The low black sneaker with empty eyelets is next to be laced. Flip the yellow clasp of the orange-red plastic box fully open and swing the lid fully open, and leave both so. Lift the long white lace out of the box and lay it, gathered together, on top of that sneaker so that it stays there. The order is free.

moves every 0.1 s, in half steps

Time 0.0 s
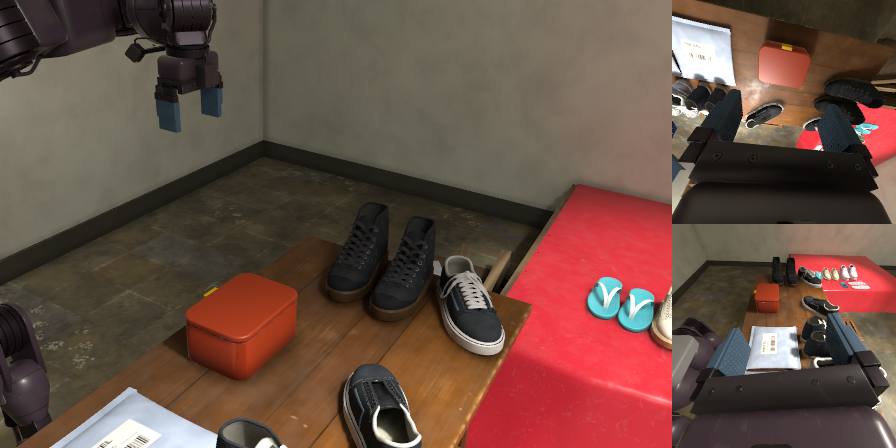C526 R406605377553516584584478451094e301629332 L440591518500600500550500587094e393557590

L500500500500500500462
L509506508501508496500
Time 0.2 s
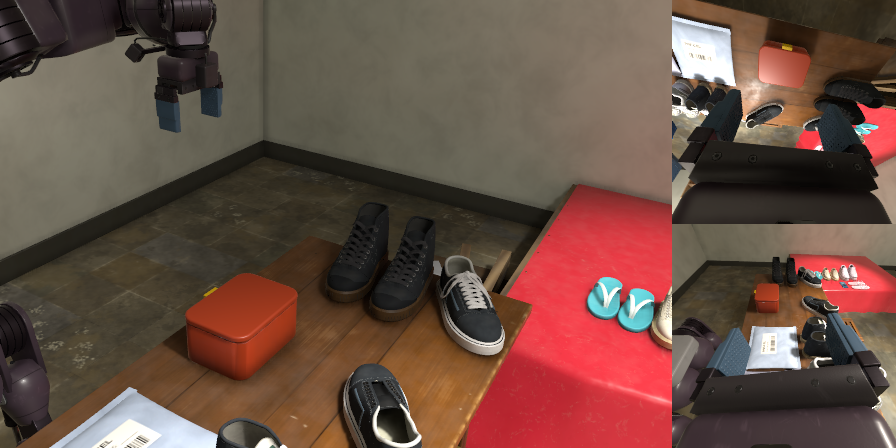C526 R406605377553516584584478451094e301629332 L440591518500600500551500586094e393557590

L523518519502522490500
L535530527501536486500
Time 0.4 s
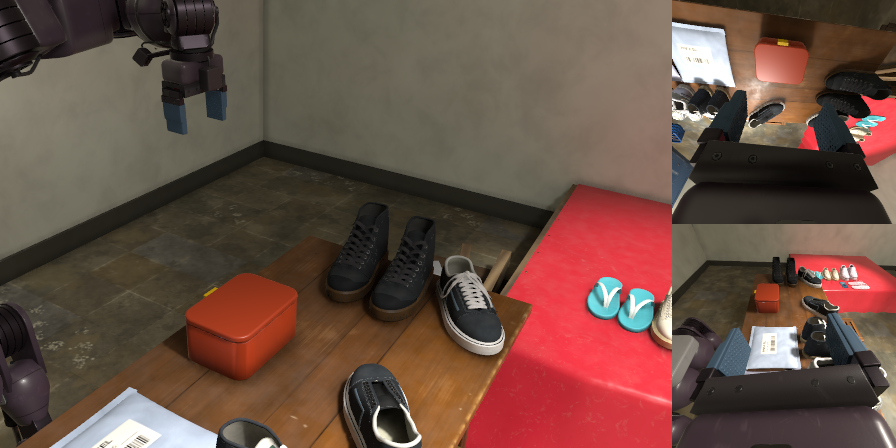C526 R406605377553516584584478451094e301629332 L443594520504600501559497581076e392558590

L544540535501548482500
L546544537504554478500
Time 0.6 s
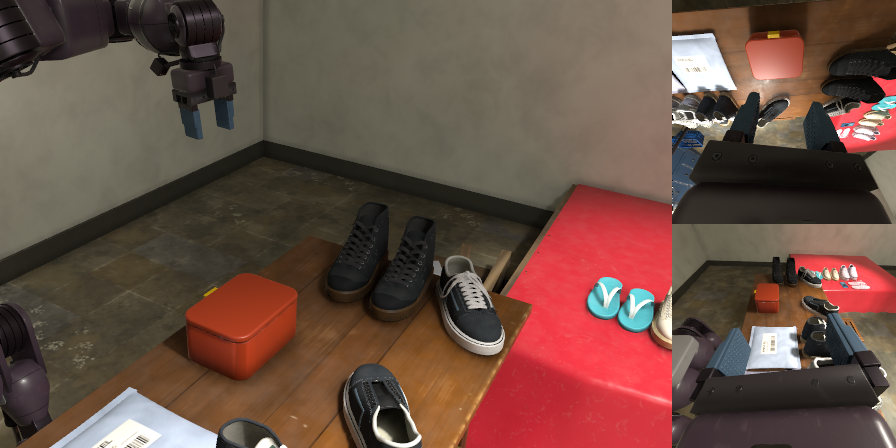C526 R406605377552516584584478451094e301629332 L447597523509600500569494572056e389560591

L542548537507558477500
L534548533508558477500
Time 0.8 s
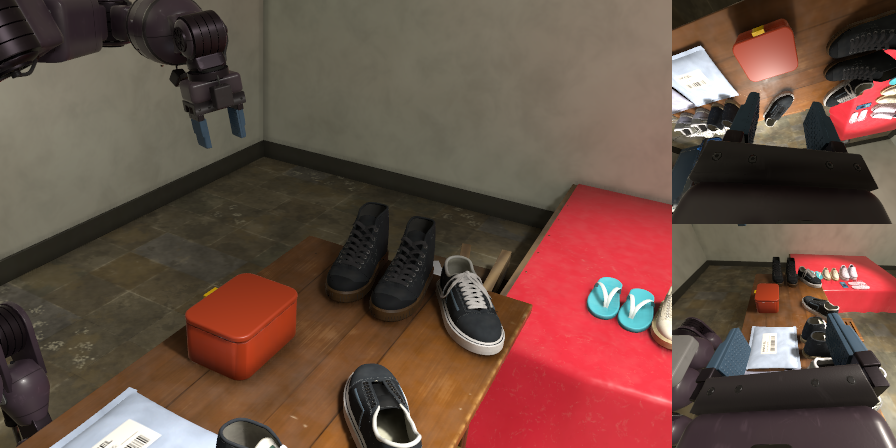C526 R406605377552516584584478451094e301629332 L451602526517599499582487556056e385563591

L527550530508558477500
L519550526508558477500e457508500
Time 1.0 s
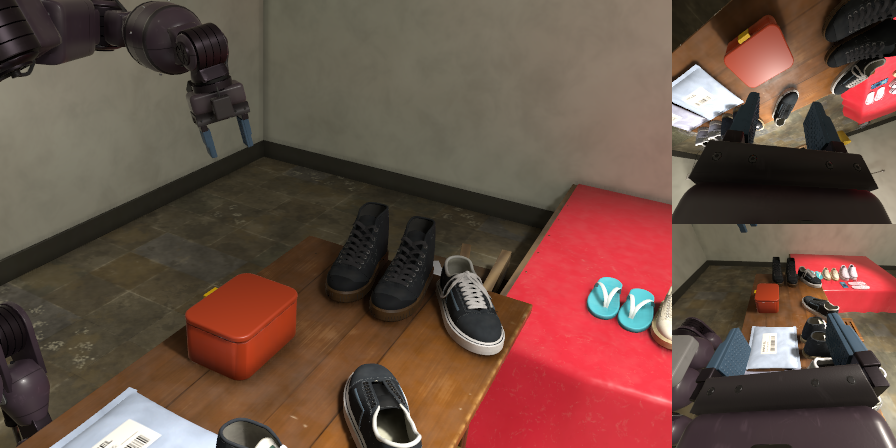C526 R406605377552516584584478451094e301629332 L455609530526597497592476532056e381565591

L514552523510556480500e457506502
L508552520512556480500
